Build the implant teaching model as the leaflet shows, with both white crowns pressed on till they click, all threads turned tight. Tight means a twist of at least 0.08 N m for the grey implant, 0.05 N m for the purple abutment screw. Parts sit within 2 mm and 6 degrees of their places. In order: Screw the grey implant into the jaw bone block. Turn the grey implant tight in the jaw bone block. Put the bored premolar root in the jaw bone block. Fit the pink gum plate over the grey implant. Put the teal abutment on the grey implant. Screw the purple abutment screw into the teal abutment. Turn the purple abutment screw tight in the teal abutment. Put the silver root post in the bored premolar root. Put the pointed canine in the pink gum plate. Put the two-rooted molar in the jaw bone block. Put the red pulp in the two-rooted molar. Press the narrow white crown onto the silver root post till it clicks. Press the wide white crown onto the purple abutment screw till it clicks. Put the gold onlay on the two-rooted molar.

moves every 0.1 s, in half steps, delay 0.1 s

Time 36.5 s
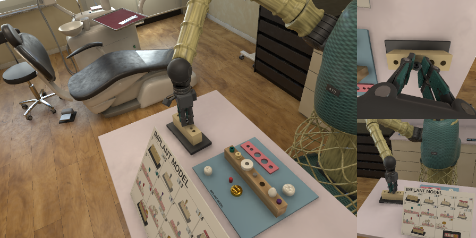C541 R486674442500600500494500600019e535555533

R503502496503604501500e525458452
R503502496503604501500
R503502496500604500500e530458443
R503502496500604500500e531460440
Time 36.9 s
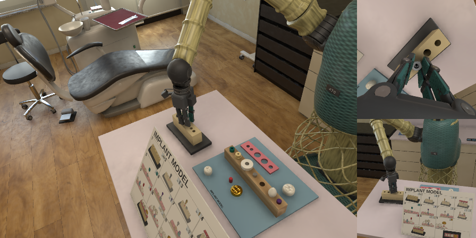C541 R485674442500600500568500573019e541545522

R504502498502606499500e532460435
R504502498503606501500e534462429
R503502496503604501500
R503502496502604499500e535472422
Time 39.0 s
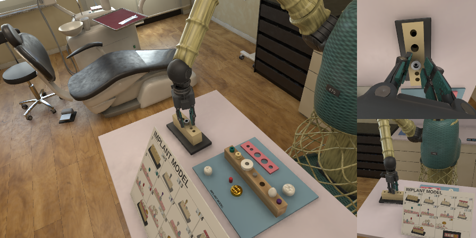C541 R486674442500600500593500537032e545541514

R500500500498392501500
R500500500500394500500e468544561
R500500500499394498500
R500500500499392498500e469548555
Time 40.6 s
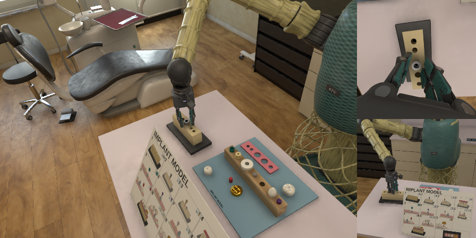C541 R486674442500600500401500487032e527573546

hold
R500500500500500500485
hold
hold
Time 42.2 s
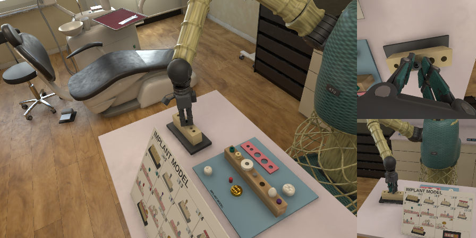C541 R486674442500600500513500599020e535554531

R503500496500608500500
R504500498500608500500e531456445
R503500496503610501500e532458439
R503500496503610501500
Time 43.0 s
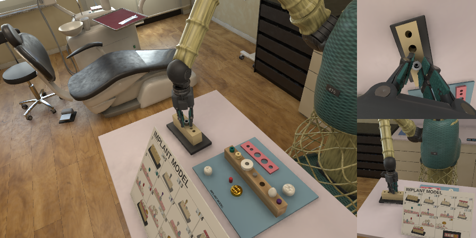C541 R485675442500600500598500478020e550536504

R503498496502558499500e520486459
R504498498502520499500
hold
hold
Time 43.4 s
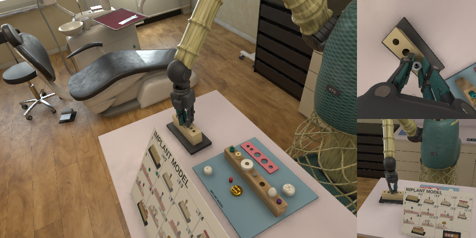C541 R485674442500600500589500454020e552534498

R504498498500500500512
hold
hold
hold
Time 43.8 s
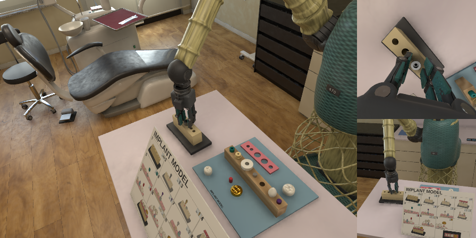C541 R486674442500600500589500454032e553534498

hold
R502492499
R502484499e513490491
R500480500e518488487
R499482498e516490488
R499490498e508494494
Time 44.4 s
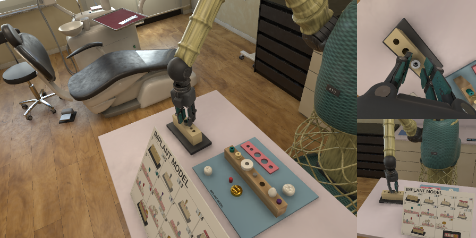C541 R486671442500600500589500454032e556532496

R500496500e502498499
hold
hold
R506492495498496501508e510492493
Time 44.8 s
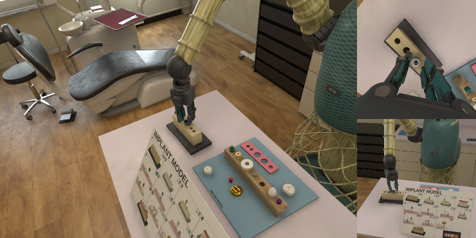C541 R486670442500600500589500454032e556532496

R515486486497492504500e522484482
R534488465495480509500e536476473
R553496445494468514500e541474475
R572500424493458517500e543476474
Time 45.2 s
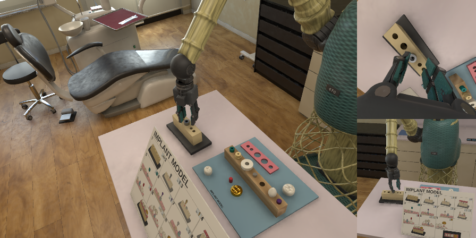C541 R491668436495600497593503464040e563527491

R584498412493450517500e544478472
R591498408497446513500e534484470
R592498406502444504500e519494471
R590500406509446496500e501508470
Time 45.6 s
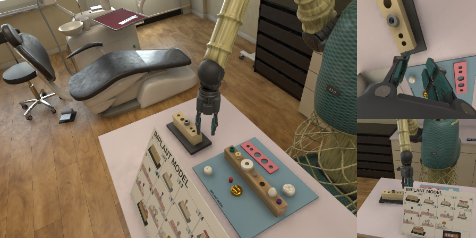C541 R510668417487599491599513502040e571524484

R588500412514448488500
R575502425515454486500
R558504442511464486500
R536516464506480490500
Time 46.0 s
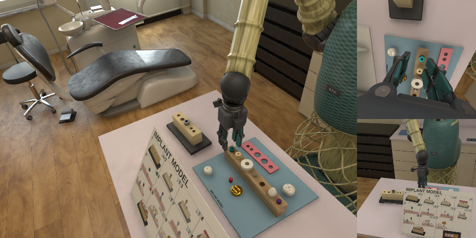C541 R528669399496600498592504538040e568528476

R515524486504492494500
R504518496
R501506497e488506504
hold
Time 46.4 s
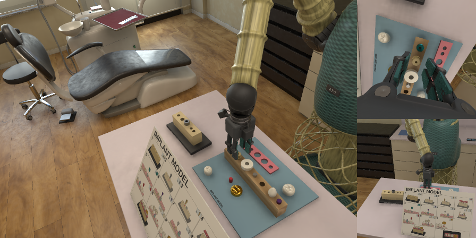C541 R531672396500600501590500544040e566530474

hold
hold
hold
R500512500
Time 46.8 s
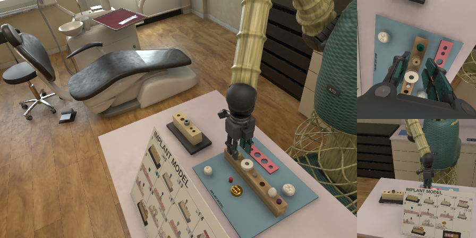C541 R531672395500600500590500544040e565530474

R498526501500498500500
R497532499
R499528498
R500516500
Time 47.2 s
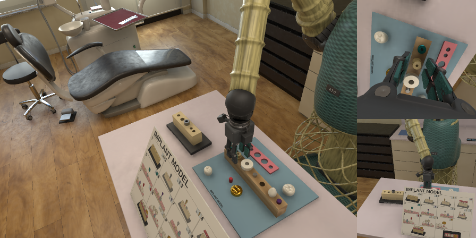C541 R531679395500600500589499545040e564533471

hold
hold
R500500500500500500473
hold
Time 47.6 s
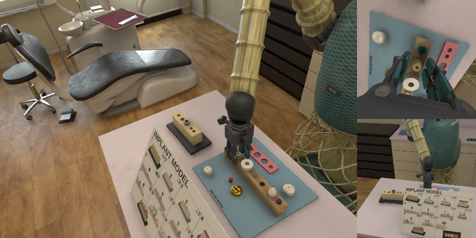C541 R530679395500600500589500545037e563533470

hold
hold
hold
hold
R500488500498500501490
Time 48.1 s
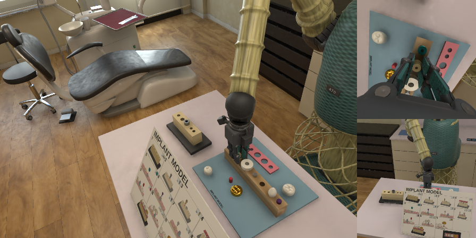C541 R530679395500600500589500545019e563534470

R500476500
R500466500e507486519
R500464500e507486519
R502464499e509486518
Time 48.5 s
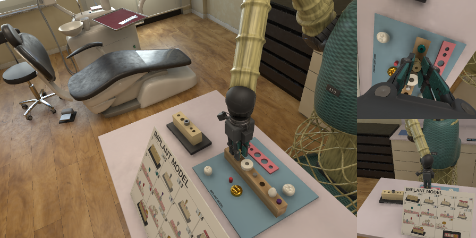C541 R530673396500600500589500545019e565530474

R502464499e511488517
R498458501e512486521
R495450507e512484528
R478450524e503484541
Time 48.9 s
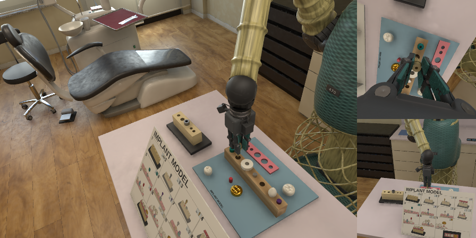C541 R530663396500600499589500545019e568527479

R460458542e493490553
R444474559502498499500e480498559
R436492570502496499500e474506560
R434500573e471508559
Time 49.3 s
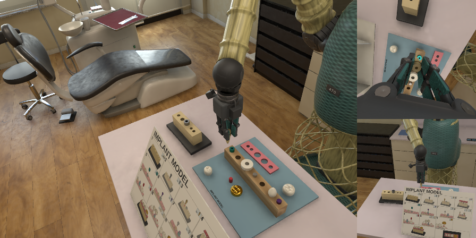C541 R519657408500600500589500546019e564526492

R432500574500498500500e473510558
R432500574501496502500e475510557
R434500573e477512556
R432500574501498502500e478514555
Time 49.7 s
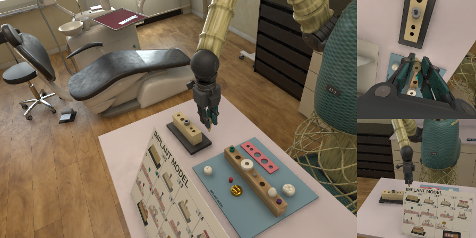C541 R504657425500600500588500548019e558529506

R432500574500498500500e477516554
R434500573500496500500e477518554
R434500573e478518551
R441504565503498501500e481520543
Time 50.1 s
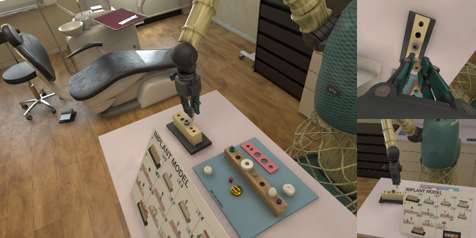C541 R488657442501600499587500550019e553533518

R449510554503498501500
R469520533
R487524513
R497516504
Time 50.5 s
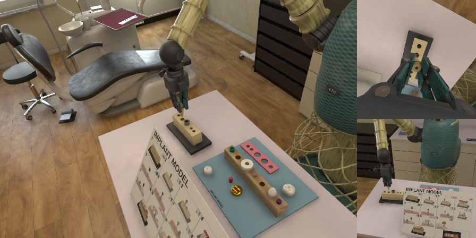C541 R481661450500600500586499551019e549537522

R502504499
hold
hold
R501510497
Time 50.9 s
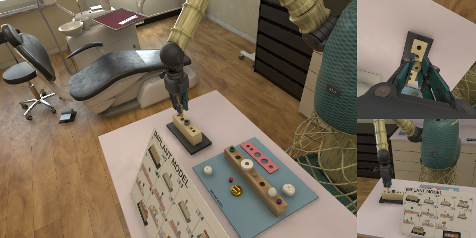C541 R481662450500600501586500551019e549537522

R501524497
R499532498
R500534500498500501500e484514499
R500534500e484516499
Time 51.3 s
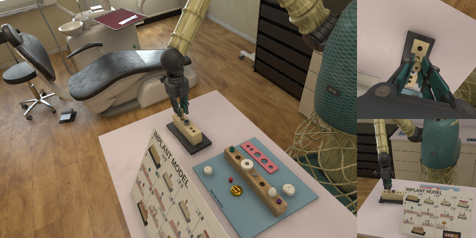C541 R481668450500600500586500551019e546539520

R502534499e486514494
R502532499
R500526500
R500516500
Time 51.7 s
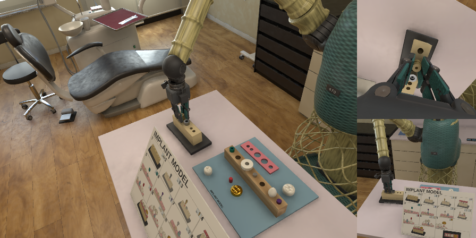C541 R481675450500600500586500551019e544542519

hold
hold
R502502499500500500510
hold
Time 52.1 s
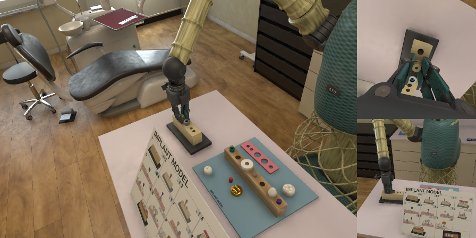C541 R481676450500600500586500551025e543542519

hold
R499500498
R499494498
R500480500
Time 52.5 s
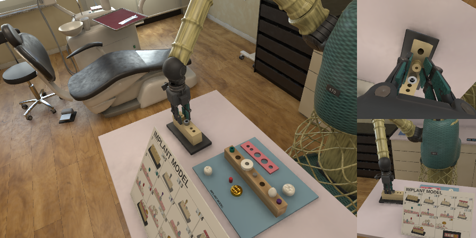C541 R481676450500600500586500551029e544542519

R500470500
R502466499
R502476499
R500488500
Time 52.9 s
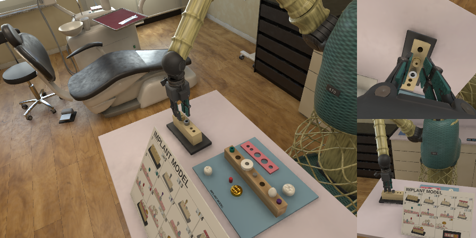C541 R481669450500600500586500551029e546539520

R500498500
hold
hold
R510494493500500500529e503498505
R522488485497500504500
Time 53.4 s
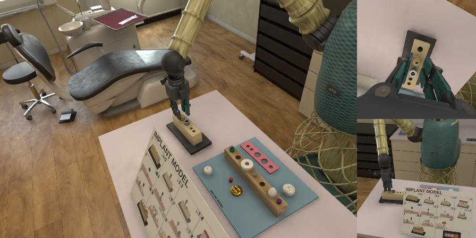C541 R481669450500600500586500551029e547539520

R549490469495500509500
R577496448494500514500
R597498434492500515500e557450452
R608498429491502513500e562450445
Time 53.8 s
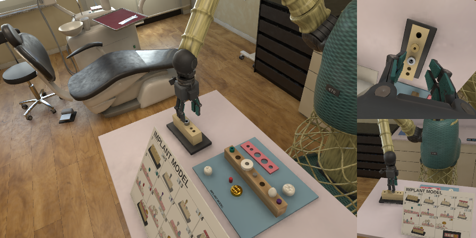C541 R494668441492600496586509551058e556530513

R610498430492502506500
R610498430494500501500
R611498427496500497500e549474440
R612498429501502493500e540482442
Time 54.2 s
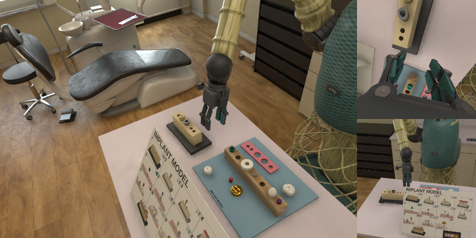C541 R518668425487599491586516549058e570521498

R612500429505500488500e530492443
R610502430509500487500e519500444
R598516436511502486500e506510441
R581536447509502487500
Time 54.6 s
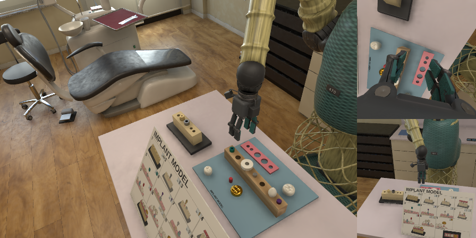C541 R542668410494600496587507549058e576520483

R550566466505500491500
R523586484502500495500
R509576496500500496500e467538452
R502550499e473528473
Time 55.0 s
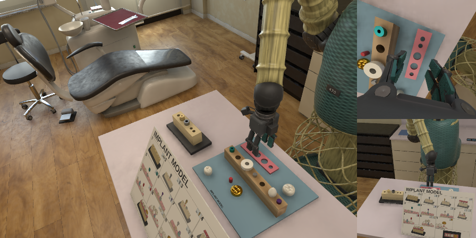C541 R552683404500600501587500548058e572528468

R498522501
hold
hold
hold
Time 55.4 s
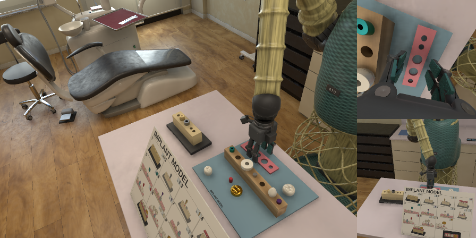C541 R552688404500600500587500549058e571530467

hold
hold
R501500502
hold
hold
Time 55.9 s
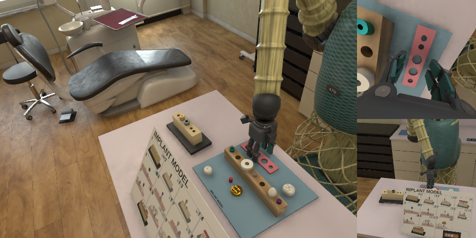C541 R552688404500600500587500549058e571530467

hold
R500506500
R498514501
R497518499
R499516498
